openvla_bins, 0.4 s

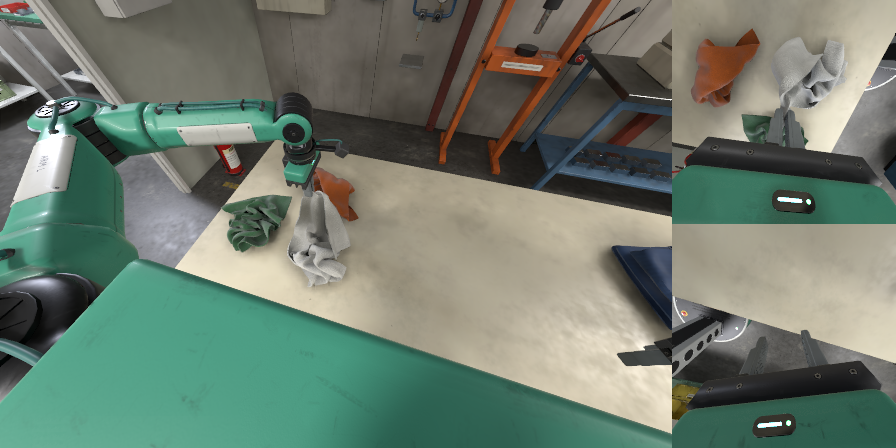R 558 238 406, 0 57 82, 98 -16 11, 50. L -72 -90 601, 3 51 86, -28 83 -49, 5. Base. Head 17 54. Camera 1491, 0 -58 -82

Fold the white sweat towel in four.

128 128 128 128 128 128 115 146 103 81 141 132 129 11 128 128 128 128 128
